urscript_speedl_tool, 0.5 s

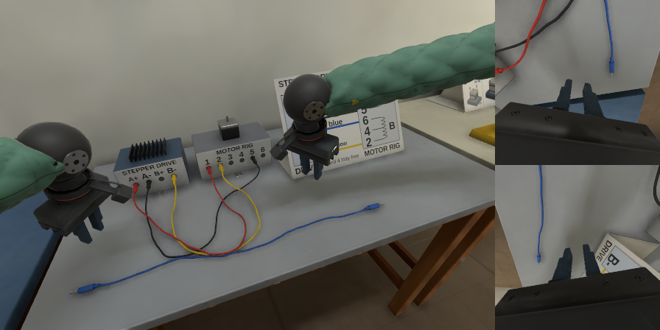R 138 350 442, 18 97 19, -71 0 71, 22. L -352 357 293, -26 96 6, -24 0 -97, 22. Camera 444, -4 58 81, 100 7 0

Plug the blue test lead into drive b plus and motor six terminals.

speedl(in_tool([-0.109, -0.214, 0.067, 0.21, -0.01, 0.81]), a=5) # right
rq_move(205) # right
speedl(in_tool([0.031, 0.119, 0.022, -0.21, 0.01, -0.78]), a=5) # left
rq_move(205) # left
